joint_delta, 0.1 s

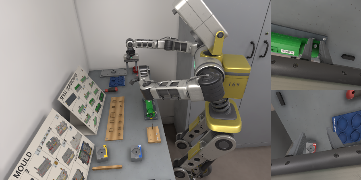R joints 80 42 -72 62 79 -97 -88, 559 -333 152, 0 0 -100, 96 30 0, 54. L joints 70 -14 -86 59 -111 87 -89, 420 -136 40, 0 0 -100, 31 -95 0, 18. Torso joints 392. Base. Camera 148 900 758, 26 -81 -52, -96 -27 -7

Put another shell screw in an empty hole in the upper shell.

L518506511522512520510500 B500500500
